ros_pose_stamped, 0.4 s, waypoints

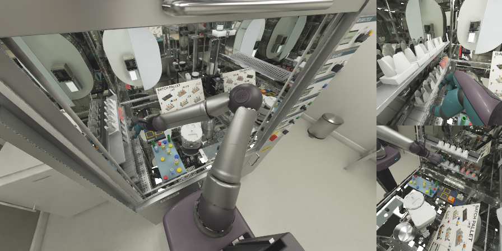R 558 212 255, 7 66 -75, 99 4 13, 30, tips 15 16 125, 15 77 125, 6 44 74, -10 40 66, -22 39 60. Base. Camera 15 119 783, 63 -29 -72, -42 -91 0
pose: {position: {x: 0.5577, y: 0.2116, z: 0.2551}, orientation: {x: -0.631, y: -0.691, z: -0.284, w: 0.208}}
gripper: {position: 0.0296}
thumb: {thumb_x: 0.0152, thumb_y: 0.0160, thumb_z: 0.1249}
index: {index_x: 0.0146, index_y: 0.0773, index_z: 0.1254}
middle: {middle_x: 0.0063, middle_y: 0.0438, middle_z: 0.0742}
ring: {ring_x: -0.0103, ring_y: 0.0400, ring_z: 0.0660}
little: {little_x: -0.0216, little_y: 0.0388, little_z: 0.0599}
base: {forward: 0.0000, left: 0.0000, turn_left: 0.000}

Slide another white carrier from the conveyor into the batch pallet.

pose: {position: {x: 0.5604, y: 0.2576, z: 0.2377}, orientation: {x: -0.631, y: -0.691, z: -0.284, w: 0.208}}
gripper: {position: 0.0299}
thumb: {thumb_x: 0.0154, thumb_y: 0.0161, thumb_z: 0.1249}
index: {index_x: 0.0145, index_y: 0.0779, index_z: 0.1255}
middle: {middle_x: 0.0063, middle_y: 0.0438, middle_z: 0.0744}
ring: {ring_x: -0.0104, ring_y: 0.0399, ring_z: 0.0660}
little: {little_x: -0.0213, little_y: 0.0389, little_z: 0.0600}
base: {forward: -0.0001, left: -0.0002, turn_left: 0.000}
